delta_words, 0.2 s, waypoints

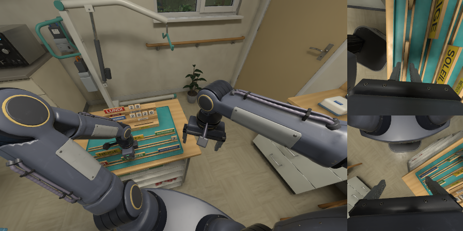R 103 408 241, 0 100 0, -96 0 27, 110. L -227 639 306, 0 100 0, -25 0 97, 24. Base. Camera 1433, 0 72 69, 100 0 0

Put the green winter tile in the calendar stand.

R right 0 L down 11 tipaway 0 B500500500
